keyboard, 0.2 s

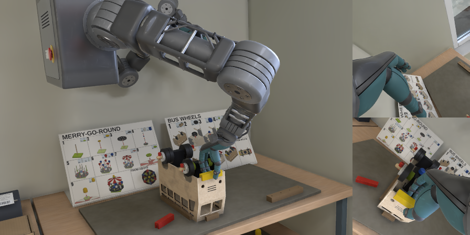R 91 412 1125, -1 100 5, -53 -5 85, 27, tips 15 25 124, 24 68 125, 6 68 125, -10 40 66. L 79 38 1456, 0 100 0, -89 0 -45, 96, tips 15 12 123, 21 -106 124, 4 -106 125, -13 -107 122. Base. Camera 589, -1 19 98, 100 6 0

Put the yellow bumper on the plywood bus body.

R> a3 r27 s2 q1 z6 thumb 0 -2 0 index 0 2 0 middle 0 3 1
